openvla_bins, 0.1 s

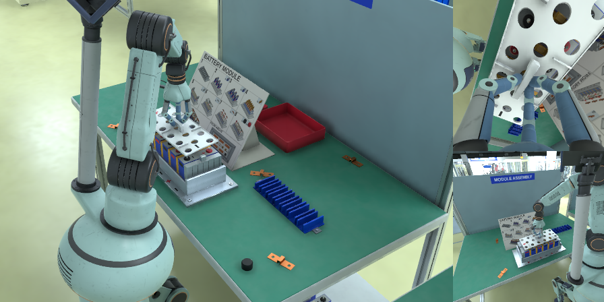R -163 -104 1893, -1 83 56, 84 -30 46, 8, tips 0 -20 147, 8 4 144, -6 5 144. Base. Camera 1153, 0 -83 -56

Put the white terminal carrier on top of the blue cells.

128 129 129 127 127 133 0 128 128 128 128 128 128 128 128 128 128 128 128
